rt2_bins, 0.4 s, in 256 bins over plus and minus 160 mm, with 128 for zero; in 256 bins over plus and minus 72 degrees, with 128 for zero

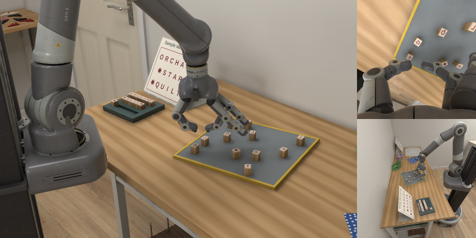R 457 22 84, 3 -1 -100, 90 -44 3, 21, tips 0 -23 157, 30 124 157, 0 21 161, -30 122 159. Base. Camera 45 -1201 748, 24 87 -44, 95 -30 -5

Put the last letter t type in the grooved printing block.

0 152 70 127 128 128 58 220 128 128 128 128 128 128 128 128 128 128 128 128 128 128 128
